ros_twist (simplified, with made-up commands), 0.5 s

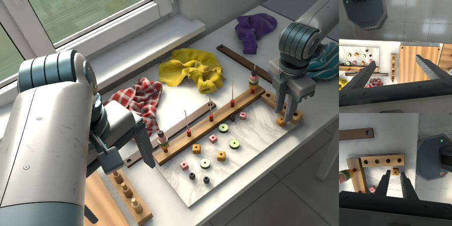R 455 -157 62, 0 0 -100, -93 37 0, 32. L 507 348 301, 0 0 -100, 0 100 0, 128. Camera 219 409 780, 54 -38 -76, -70 -69 -15

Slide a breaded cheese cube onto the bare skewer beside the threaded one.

right_twist: {linear: {x: -0.001, y: 0.000, z: -0.049}, angular: {x: 0.00, y: 0.00, z: 0.00}}
right_gripper: {position: 0.032}
left_twist: {linear: {x: 0.000, y: 0.000, z: 0.000}, angular: {x: 0.00, y: 0.00, z: 0.00}}
left_gripper: {position: 0.128}
